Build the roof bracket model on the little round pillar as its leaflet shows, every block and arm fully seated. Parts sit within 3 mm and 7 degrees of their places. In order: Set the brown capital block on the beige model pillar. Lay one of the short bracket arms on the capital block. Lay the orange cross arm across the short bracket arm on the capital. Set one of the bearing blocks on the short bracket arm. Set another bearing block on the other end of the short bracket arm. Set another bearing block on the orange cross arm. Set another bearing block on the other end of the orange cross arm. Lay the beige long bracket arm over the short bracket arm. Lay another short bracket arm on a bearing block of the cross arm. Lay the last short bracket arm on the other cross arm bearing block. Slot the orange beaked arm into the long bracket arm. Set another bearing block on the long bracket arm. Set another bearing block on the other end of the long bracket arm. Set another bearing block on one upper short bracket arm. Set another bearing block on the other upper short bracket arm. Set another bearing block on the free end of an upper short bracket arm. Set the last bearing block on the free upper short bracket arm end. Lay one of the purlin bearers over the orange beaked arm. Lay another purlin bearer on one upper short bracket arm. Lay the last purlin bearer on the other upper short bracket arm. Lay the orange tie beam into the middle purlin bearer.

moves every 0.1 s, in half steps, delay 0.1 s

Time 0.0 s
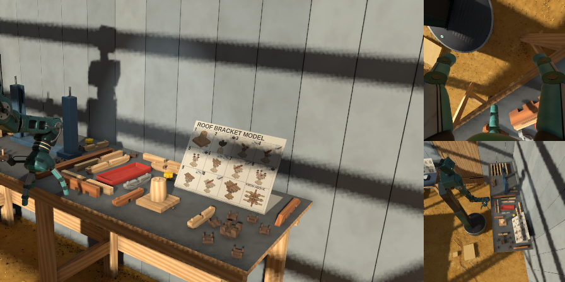C517 R356666583500600500527500596148t500416653i573542653m427542653e340581543

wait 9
R501498504502502499500
R506494518505514493500t500506500i495497500m505497500
R513488536510526487500t500512500i490494500m510494500
R516484546513532484500t500511500i490494500m510494500
R514480547514534486500t500509500i491495500m509495500
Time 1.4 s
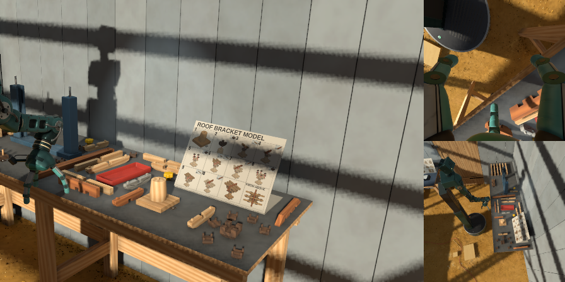C517 R358665586505600503536495593139t500422653i567539653m433539653e340581544

R513480546514536489500t500506500i491495500m509495500
R514478543514536489500t500505500i491495500m509495500
R513478538513536490500t500505500i491495500m509495500
R509476537511536491500t500507500i491495500m509495500
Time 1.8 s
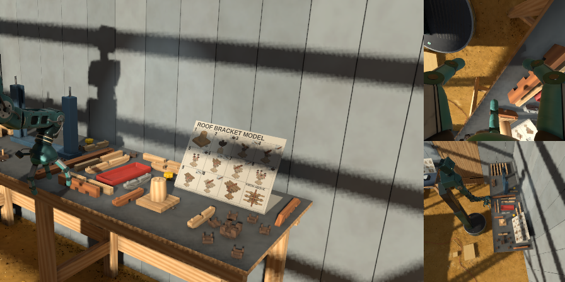C517 R361660596516598510557483580114t500433653i556532653m444532653e340581545

R507474535511536494500t500508500i491495500m509495500
R506474533511536494500t500508500i496498500m504498500
R505474532512538496500t500508500i496498500m504498500
R502474532510538497500t500508500
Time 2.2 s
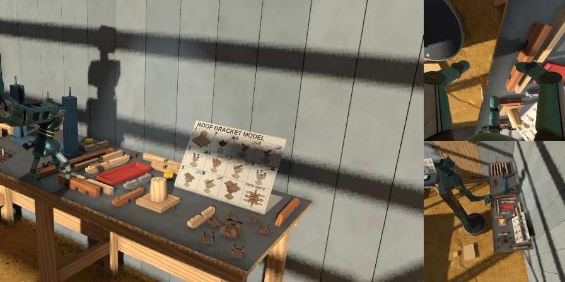C517 R363655603524596512574474562093t500442653i546527653m454527653e341580546

R501472530509538498500t500504500i489494499m511494499
R500472528508538501500t500498500i499499500m501499500
R495472527510538503500t500501500i499500500m501500500
R494472525508538504500i504502500m496502500
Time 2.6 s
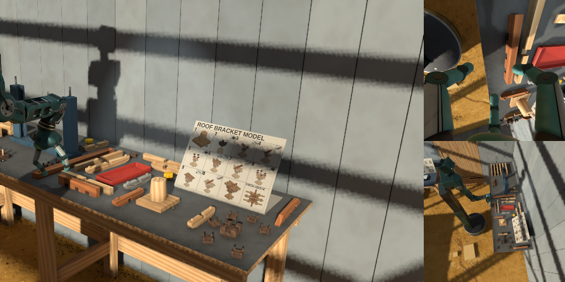C517 R363650609529595511587469537080t500448653i540523652m460523652e341580548

R490470523507538505500
R487470523506538508500
R485470522506538508500
R483470521505538509500
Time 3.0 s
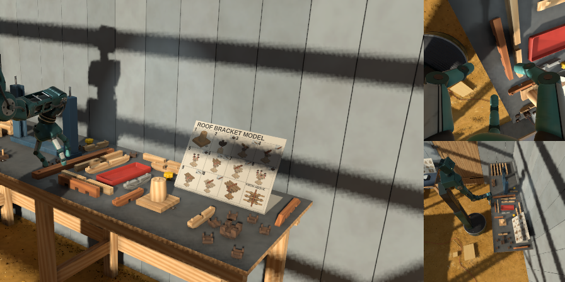C517 R361644614528596508595471511084t500449653i543525653m457525653e341579549

R481468521504538512500
R478466520504538515500
R476466519504536515500
R474466518502536516500
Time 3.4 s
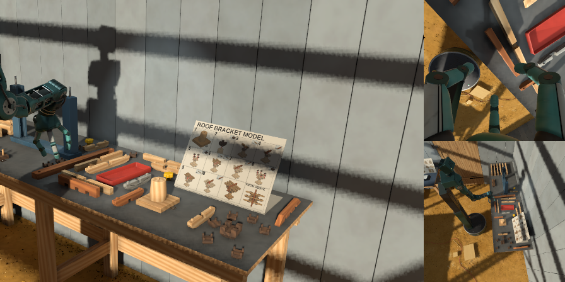C517 R357637618522598504596479484084t500449653i543525652m457525652e341579550

R470466516502534519500
R468464518501534520500
R465462517500532523500
R467462516499530521500
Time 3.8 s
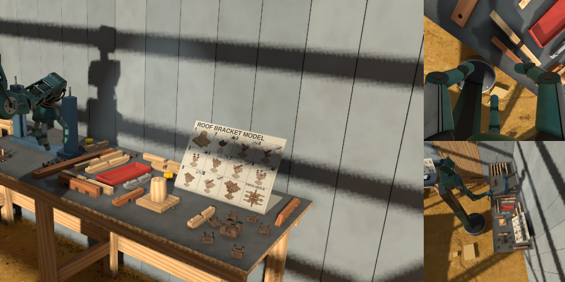C517 R351630622510599501591491460084t500449653i543525652m457525652e342579551

R477476510500520513500
R490490503
hold
hold
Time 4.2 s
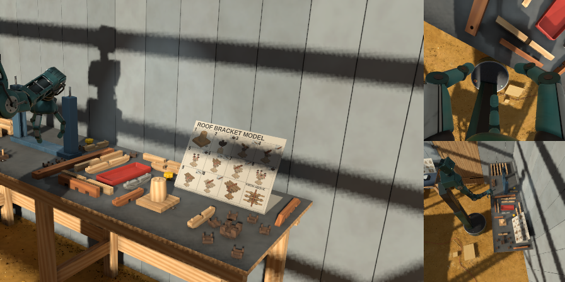C517 R346625624500600500585500447084t500449653i543525652m457525652e342578552

B500500499
B500500490
B500500472
R503500500 B500500453
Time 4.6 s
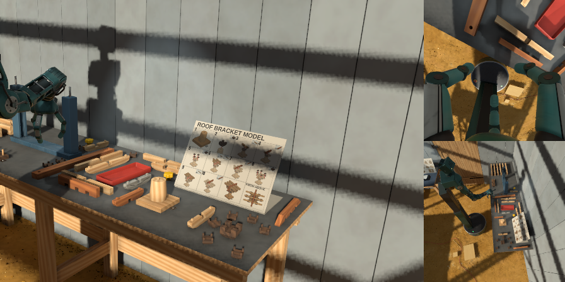C517 R348625623501600500584500446084t500449653i543525652m457525652e342578552

R504500499 B500500440
R504500499501500502500 B500500436
B500500439
B500500452
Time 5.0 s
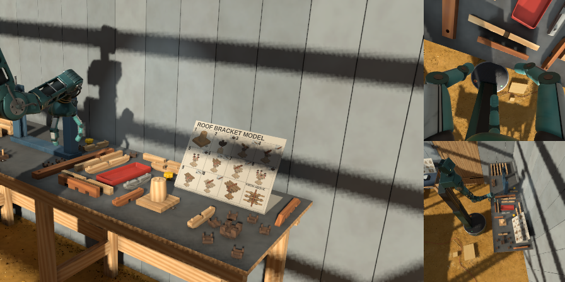C517 R368625618500600500574500432084t500449653i543525652m457525652e349578549

B500500470
B501500487
R497500502 B503500493
R497500502 B507500487
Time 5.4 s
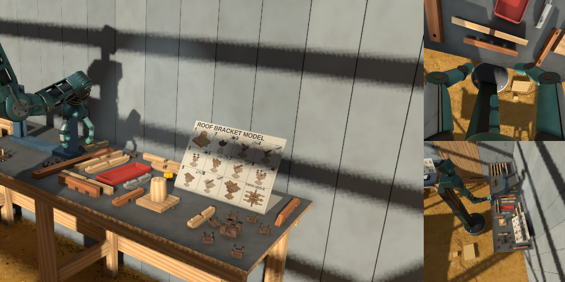C517 R376625615500600501568500427084t500449653i543525652m457525652e353578547

B512500475
R503500500 B516499465
R506502501 B520499456
B524499448
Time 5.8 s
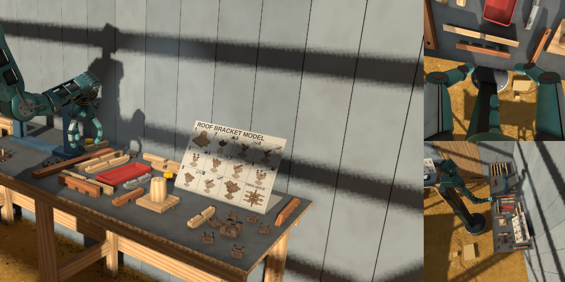C517 R387625615500600501562500422084t500449653i543525652m457525652e358578549

R503500500 B528499441
B532498433
R503500500 B534498427
B536497423
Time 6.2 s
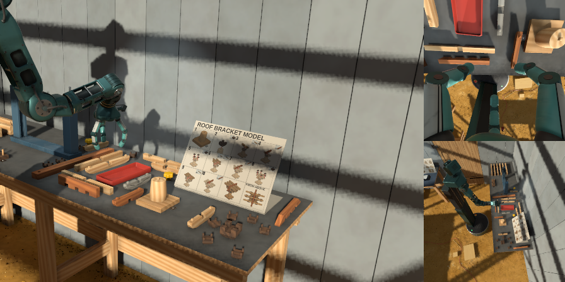C517 R412625613501600500548500412084t500449653i543525652m457525652e371578552

B538497420
B540497416
B541497415
B541497414
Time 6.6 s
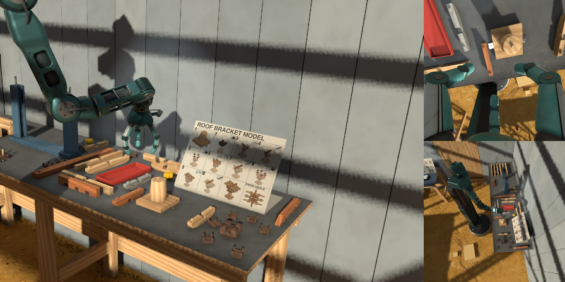C517 R444625603500600500526500404084t500449653i543525652m457525652e390578554

B541497413
B540497414
B539497417
B537497421
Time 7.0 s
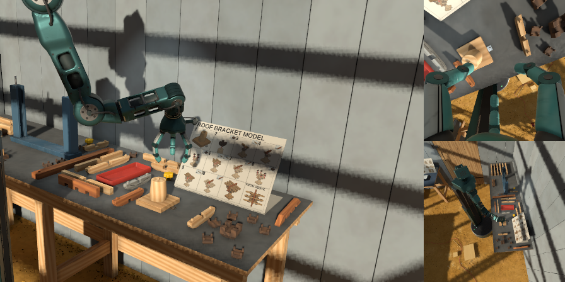C517 R475625585500600500502500400084t500449653i543525652m457525652e410578550

B535497425
B533497430
B530498437
B527498446
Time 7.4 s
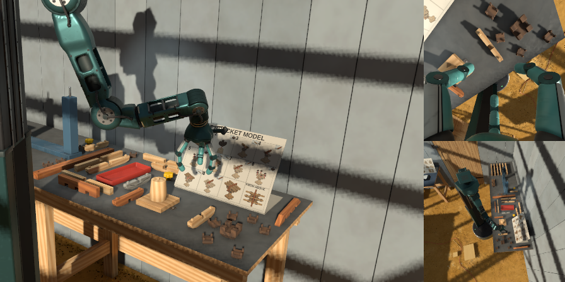C517 R497625563500600500481500402084t500449653i543525652m457525652e427578543

B523498453
B519499460
B514499469
R497498502 B510499478
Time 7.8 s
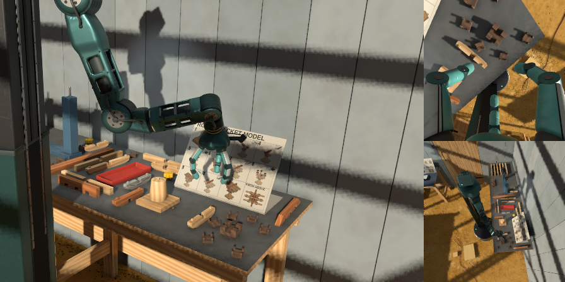C517 R508625548500600500468500405084t500449653i543525652m457525652e436578536

B506499487
R498500504
hold
R498500501
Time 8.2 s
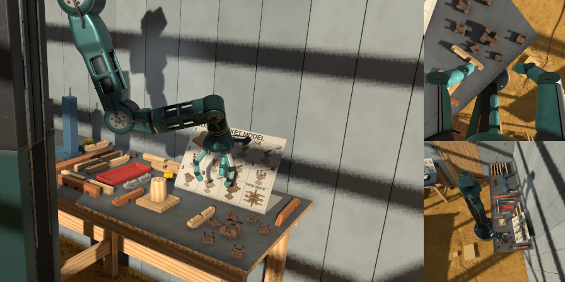C517 R511625545500600500465500406084t500449653i543525652m457525652e439578534

hold
hold
hold
hold
